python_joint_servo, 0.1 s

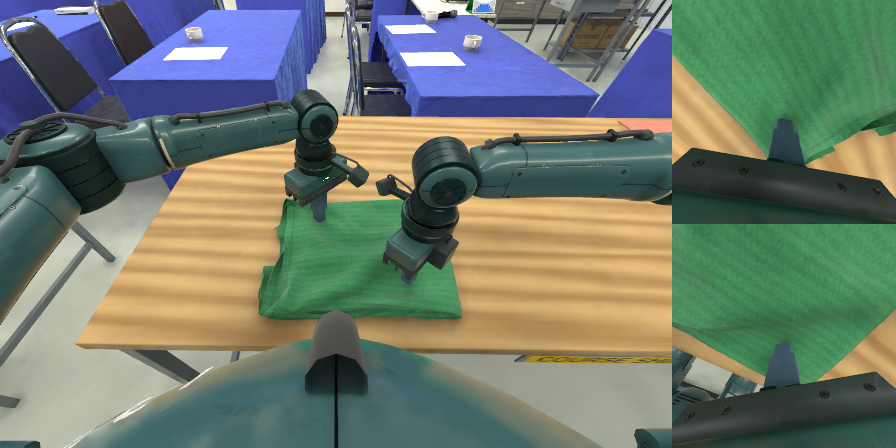R joints 90 40 -97 124 87 -86 40, 346 -122 839, -1 -2 -100, 71 -71 1, 0. L joints 84 17 -89 82 85 -89 -71, 493 34 830, -1 0 -100, -70 72 1, 0. Torso joints 304. Base. Head 0 48. Camera 108 0 1231, 67 0 -74, 0 -100 0
right.servo_j([1.575, 0.696, -1.691, 2.171, 1.516, -1.496, 0.690])
right.gripper.move(0.000)
left.servo_j([1.469, 0.288, -1.557, 1.423, 1.487, -1.546, -1.232])
left.gripper.move(0.000)
torso.move(0.304)
base.move(0.000, 0.000, 0.000)
head.move(0.000, 0.839)

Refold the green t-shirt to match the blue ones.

left.servo_j([1.465, 0.285, -1.559, 1.420, 1.483, -1.542, -1.232])
